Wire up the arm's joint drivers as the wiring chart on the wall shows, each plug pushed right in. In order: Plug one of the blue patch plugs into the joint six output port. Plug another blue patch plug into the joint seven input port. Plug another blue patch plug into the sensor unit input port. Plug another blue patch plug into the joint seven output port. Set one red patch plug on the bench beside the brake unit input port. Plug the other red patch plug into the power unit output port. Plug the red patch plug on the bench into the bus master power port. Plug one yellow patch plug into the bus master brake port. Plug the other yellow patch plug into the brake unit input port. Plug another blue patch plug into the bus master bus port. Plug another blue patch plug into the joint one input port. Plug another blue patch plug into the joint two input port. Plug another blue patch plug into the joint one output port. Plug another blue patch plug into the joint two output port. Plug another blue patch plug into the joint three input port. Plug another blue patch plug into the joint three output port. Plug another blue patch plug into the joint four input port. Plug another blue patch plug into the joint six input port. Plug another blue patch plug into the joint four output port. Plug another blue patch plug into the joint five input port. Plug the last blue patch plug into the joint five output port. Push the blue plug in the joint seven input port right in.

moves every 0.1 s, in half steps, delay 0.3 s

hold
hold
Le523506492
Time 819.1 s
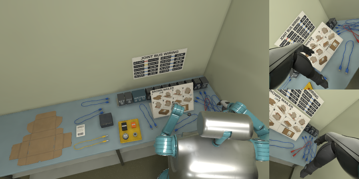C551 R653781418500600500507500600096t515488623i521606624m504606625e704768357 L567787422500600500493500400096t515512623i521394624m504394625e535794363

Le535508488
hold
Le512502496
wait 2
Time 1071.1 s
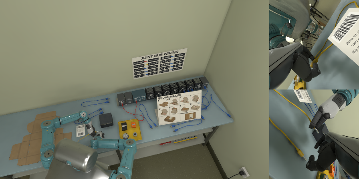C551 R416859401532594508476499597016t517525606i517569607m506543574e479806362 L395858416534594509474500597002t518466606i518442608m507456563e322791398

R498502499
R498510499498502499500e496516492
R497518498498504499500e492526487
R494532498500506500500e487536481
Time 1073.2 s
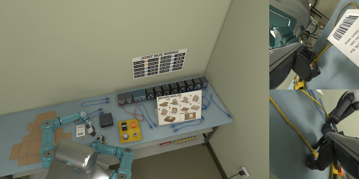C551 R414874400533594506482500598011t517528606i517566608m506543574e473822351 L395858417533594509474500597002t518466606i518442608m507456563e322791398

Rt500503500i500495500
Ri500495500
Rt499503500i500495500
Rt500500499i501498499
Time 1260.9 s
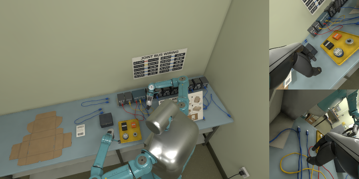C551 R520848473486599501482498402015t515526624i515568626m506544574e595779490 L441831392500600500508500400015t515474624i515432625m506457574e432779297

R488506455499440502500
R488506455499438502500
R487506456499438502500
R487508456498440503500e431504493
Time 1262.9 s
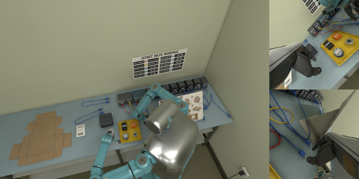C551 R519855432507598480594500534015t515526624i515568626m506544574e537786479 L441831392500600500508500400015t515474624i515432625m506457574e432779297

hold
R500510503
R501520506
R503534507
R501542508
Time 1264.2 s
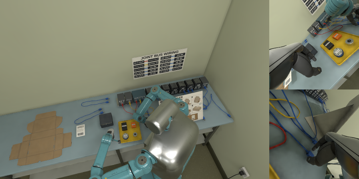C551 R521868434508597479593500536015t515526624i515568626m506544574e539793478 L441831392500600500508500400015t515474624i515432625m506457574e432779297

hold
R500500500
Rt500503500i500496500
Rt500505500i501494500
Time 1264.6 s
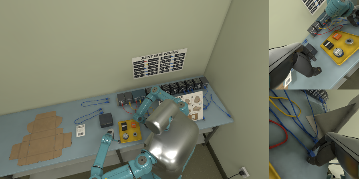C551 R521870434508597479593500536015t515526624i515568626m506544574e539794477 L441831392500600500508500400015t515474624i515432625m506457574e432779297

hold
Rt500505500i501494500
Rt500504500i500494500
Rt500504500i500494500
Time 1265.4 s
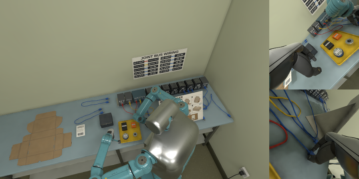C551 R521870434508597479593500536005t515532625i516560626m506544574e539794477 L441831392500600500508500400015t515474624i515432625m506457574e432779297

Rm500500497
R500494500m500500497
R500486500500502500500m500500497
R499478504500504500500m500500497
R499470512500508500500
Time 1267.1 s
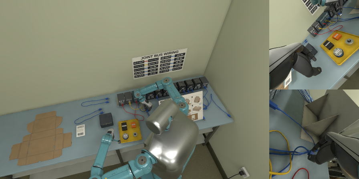C551 R518851471492598480592499460003t515533624i516558625m507544564e563781490 L441831392500600500508500400015t515474624i515432625m506457574e432779296

R500498524500558500500
R502502511500558500500
R501504506500560500500
R502506504500560500500
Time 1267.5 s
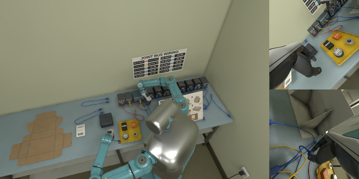C551 R517847485483597485565500424003t515533624i516558625m507544564e570779492 L441831392500600500508500400015t515474624i515432625m506457574e432779297

R501506506500560500500
R501506506500560500500e551492497
R499504504500560500500
R499504504500560500500
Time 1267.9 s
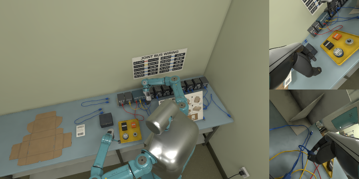C551 R517848487479598494526500403003t515533624i516558625m507544564e580780492 L441831392500600500508500400015t515474624i515432625m506457574e432779297

R501506506500560500500
R501506506500560500500
R499504504502560501500
R501506506502560501500
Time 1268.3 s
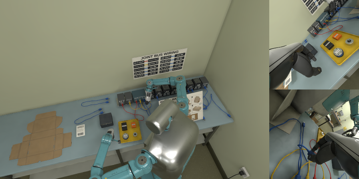C551 R517849489479598504481500402003t515533624i516558625m507544564e591779491 L441831392500600500508500400015t515474624i515432625m506457574e432779297

R503510510499560502500
R504514515499560502500
R508520520499560502500
R510524524500560500500e520494492
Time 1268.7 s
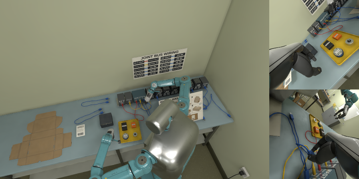C551 R517851490483598514440501420003t515533624i516558625m507544564e601778489 L441831392500600500508500400015t515474624i515432625m506457574e432779297

R510526524500554500500e513494495
R508522523500544500500t501519494m500501499e507498497
R507516515500532500500e503498500
R505510511500522500500e503498500
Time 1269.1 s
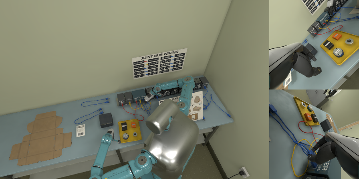C551 R519855495491598519411500454003t515533624i516558625m507544564e607777487 L441831392500600500508500400015t515474624i515432625m506457574e432779297

Re504504498
R502502501500504500500
hold
hold
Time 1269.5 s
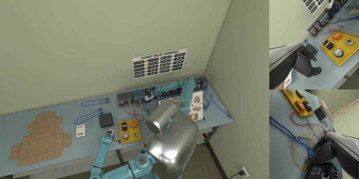C551 R520858498495598521402500478003t515533624i516558625m507545563e607776486 L441831392500600500508500400015t515474624i515432625m506457574e432779297

hold
hold
R507504505502500501500
R515508510502500504500
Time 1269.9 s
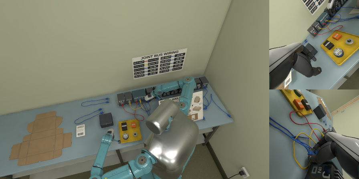C551 R520859499496598521402500480003t515533624i516559625m507545563e608777486 L441831392500600500508500400015t515474624i515432625m506457574e432779297

R524512517504500505500
R528512522505500506500
R521510519504500505500
R511506513
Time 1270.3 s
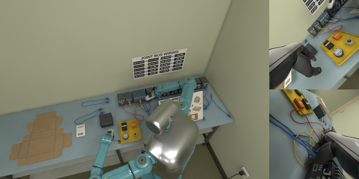C551 R522860500494597522402499480003t515533624i516559625m507545563e609777486 L441831392500600500508500400015t515474624i515432625m506457574e432779297

R503502507502500501500
hold
hold
hold
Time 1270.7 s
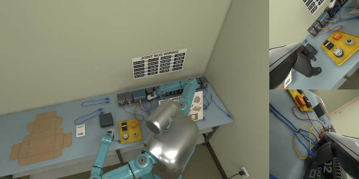C551 R526861504491597524402496480003t515533624i516559625m507545563e612777484 L441831392500600500508500400015t515474624i515432625m506457574e432779297

R497500500498500499500
R496500502496500499500
R497500505
R499500509498498499500
R500500510
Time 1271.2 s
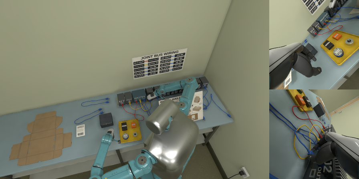C551 R526861504491597524402496480003t515533624i516559625m507545563e612777484 L441831392500600500508500400015t515474624i515432625m506457574e432779297

R499500512
R499502509
R499500509
R499500509
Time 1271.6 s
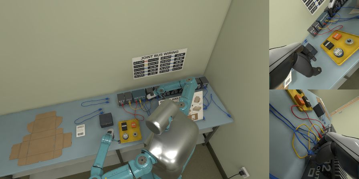C551 R525861506492597522402496479003t515533624i516559625m507545563e610777485 L441831392500600500508500400015t515474624i515432625m506457574e432779297

hold
R500502507503502500500
hold
hold
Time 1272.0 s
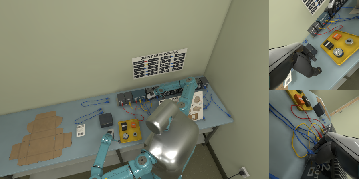C551 R525861506492597522402496479003t516534624i516559625m507545563e610777485 L441831392500600500508500400015t515474624i515432625m506457574e432779297

Rt502522491i504479491
Rt504534483i507467483m500499501
R500500507t504540478i505462477
R497500505t504541477i501462476
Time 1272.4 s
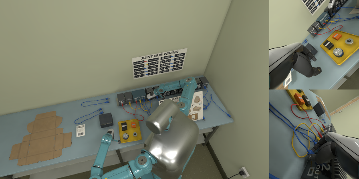C551 R525862506492597523402497480003t516534624i516559625m507545563e610777485 L441831392500600500508500400015t515474624i515432625m506457574e432779297

R496500512m500500499
R497500518
R499500522t505539478m500501499
R501498523503502502500
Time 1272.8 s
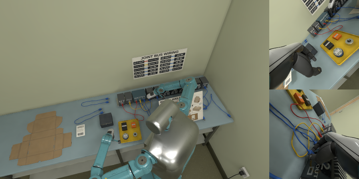C551 R525862507492597523402497480001t516535624i517559625m507544564e610777485 L441831392500600500508500400015t515474624i515432625m506457574e432779297

R502500526
R502500526
hold
hold
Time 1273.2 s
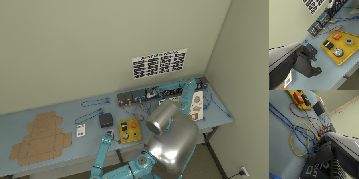C551 R525861509492597523402496480002t517535624i517559626m507545562e609778485 L441831392500600500508500400015t515474624i515432625m506457574e432779296

R499500509503502500500t503538479i508460475
R498500499500500500500
R498500499
hold
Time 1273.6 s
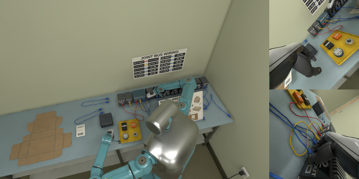C551 R525862509492597523402496480002t518536624i517559626m507545562e609778485 L441831392500600500508500400015t515474624i515432625m506457574e432779296

R497500500
hold
R499500502
hold
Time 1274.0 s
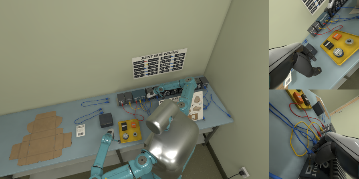C551 R525862509492597522402496479002t517535624i516559625m507545562e609778485 L441831392500600500508500400015t515474624i515432625m506457574e432779297

hold
Rt503530486i506469484
Rt501511496i502488496
Rt500499500i500501500
Rt500499500
Rt500499500i500502500
Rt500499500i500502500
Rt499495500i499505500m500500502
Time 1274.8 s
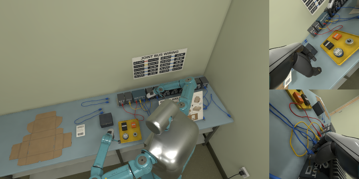C551 R525862509492597522402496479005t517533624i516560626m507545562e609778485 L441831392500600500508500400015t515474624i515432625m506457574e432779297

Rt499493500i499507500
Ri499505500m500499505
Rt499498500m500498508
Rm500499505
R500494497
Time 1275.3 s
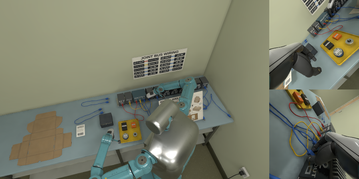C551 R524862509491597523402496480012t516528624i515565626m507545564e609778485 L441831392500600500508500400015t515474624i515432625m506457574e432779297

R501488496m499500502
R502478494
R501470488500496500500
R499468484498486499500m500500502
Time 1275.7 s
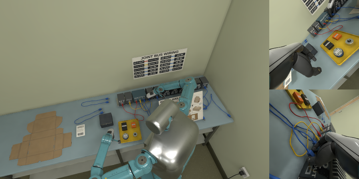C551 R524861508492597522402496479015t515526624i515568626m507544570e609778485 L441831392500600500508500400015t515474624i515432625m506457574e432779297

R497470480497474498500m500500502
R495476477497462498500m500500502
R492482473494452498500
R489486468494444498500
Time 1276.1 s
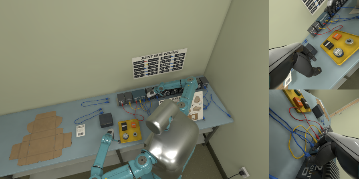C551 R525856506491597522403497475014t515526624i515568626m506543572e612776484 L441831392500600500508500400015t515474624i515432625m506457574e432779297

R488488469495438497500e457502519
R488490469495438494500e449502520
R488488469495438494500e445502520
R489490468496438495500e443504518
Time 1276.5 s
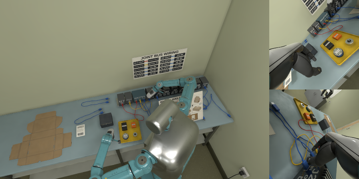C551 R523851500486598515417497444014t515526624i515568626m506543573e609776486 L441831392500600500508500400015t515474624i515432625m506457574e432779297

R488490469496438495500e440504516
R486490468497440493500e436504514
R486490468499440492500e430500512
R486490468500438493500
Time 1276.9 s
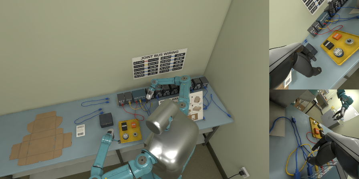C551 R520849493485599504451496413014t515526624i515568626m506543574e598777490 L441831392500600500508500400015t515474624i515432625m506457574e432779297

R486490468500438493500
R486490468500440493500
R486490468501440491500
R488490469503446492500
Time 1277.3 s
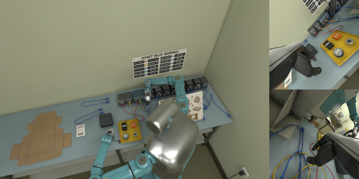C551 R518847486489599497495497400014t515526624i515568626m506543574e584777492 L441831392500600500508500400015t515474624i515432625m506457574e432778297

R488492475503454495500e449490496
R493494483502468497500
R496496488500480497500
R499498494500490497500
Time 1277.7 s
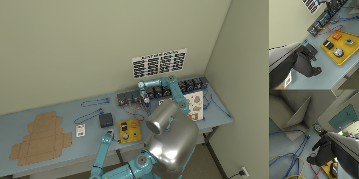C551 R515844479497600495537497407014t515526624i515568626m506543574e570777492 L441831392500600500508500400015t515474624i515432625m506457574e432778297

R498500499500496500500
hold
hold
B499499501
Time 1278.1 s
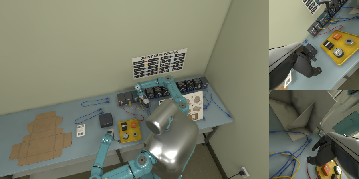C551 R514843476500600495553496415014t515526624i515568626m506543574e564776491 L441831392500600500508500400015t515474624i515432625m506457574e432778297

B496497509
B492494519
B491494521
B494496513
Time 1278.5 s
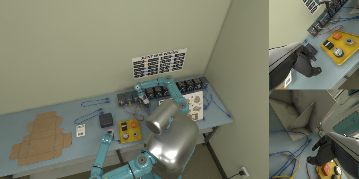C551 R514843476499600495553496416014t515526624i515568626m506543574e564776491 L441831392500600500508500400015t515474624i515432625m506457574e433778296

hold
hold
hold
hold
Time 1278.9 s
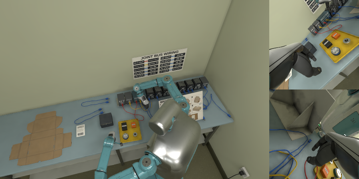C551 R513843473499600495558497418014t515526624i515568626m506543574e561776491 L444831386500600500514500401015t515474624i515432625m506457574e440778290

hold
R500500500
hold
hold
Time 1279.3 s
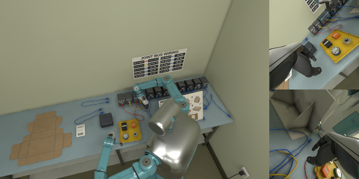C551 R512843474499600495558496418014t515526624i515568626m506543574e561776492 L444831387500600500513500401015t515474624i515432625m506457574e440778290

hold
Re493488500
Re493476500
Re491470499
Re490468497
Re490474497
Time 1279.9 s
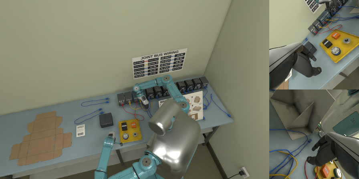C551 R512843474500600495558496418014t515526624i515568626m506543574e561775491 L444831387500600500513500401015t515474624i515432625m506457574e440778290

hold
hold
hold
R502502494499494502500
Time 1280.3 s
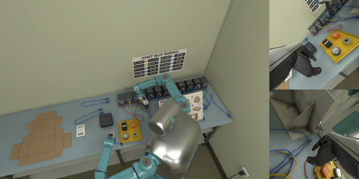C551 R512843474499600495558497418014t515526624i515568626m506543574e559769491 L444831387500600500513500401015t515474624i515432625m506457574e440778290

R505506486499486502500
R507510473498476503500
R511512461497466505500
R513516450495454507500e482498495
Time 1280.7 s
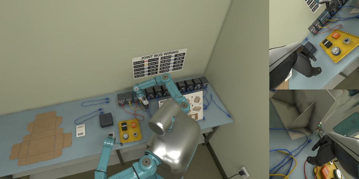C551 R513844473499600495560496420014t515526624i515568626m506543574e559769491 L444831387500600500513500401015t515474624i515432625m506457574e440778290

R515518444494448508500
R516518440493446507500
R516520440491444506500
R517520441491444506500e465508487
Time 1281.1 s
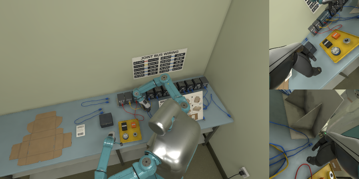C551 R515847464497600492580498440014t515526624i515568626m506543574e557769490 L444831387500600500513500401015t515474624i515432625m506457574e440778290

R516520443489444505500e462506485
R520518451490444503500
R527516458493444503500
R538512471496444499500
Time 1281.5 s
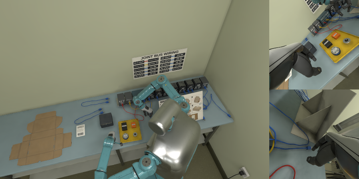C551 R519851451497599484598499478014t515526624i515568626m506543574e551771488 L444831387500600500513500401015t515474624i515432625m506457574e440779290

R543510484496444499500
R543508494497452500500e493496495
R540504499500460500500
R530502502501470498500
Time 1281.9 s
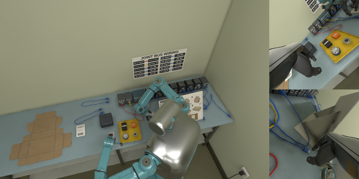C551 R526854443505598479598500520014t515526624i515568626m506543574e544773486 L444831387500600500513500401015t515474624i515432625m506457574e440779290

R520502502501482498500
R509502501500492500500
R502500501
hold
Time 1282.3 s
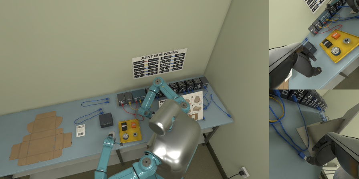C551 R533855442510598481589500546014t515526624i515568626m506543574e544772485 L444831387500600500513500401015t515474624i515432625m506457574e440778290

hold
R495508504
R490518507
R484532513500502500500
R477542518
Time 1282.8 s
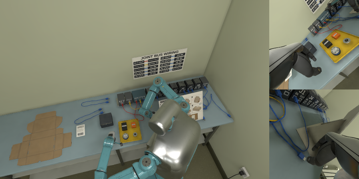C551 R534855443510598481588500548014t515526624i515568626m506543574e544772485 L444831387500600500513500401015t515474624i515432625m506457574e440778290

R478542517500502500500
R484538513
R490532507
R498524503
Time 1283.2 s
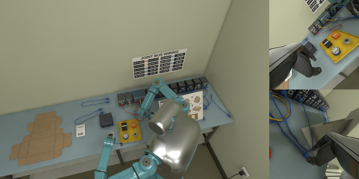C551 R531861445510598481588500547014t515526624i515568626m506543574e543776484 L444831387500600500513500401015t515474624i515432625m506457574e440778290

R500516500
R500510500
hold
R500502500
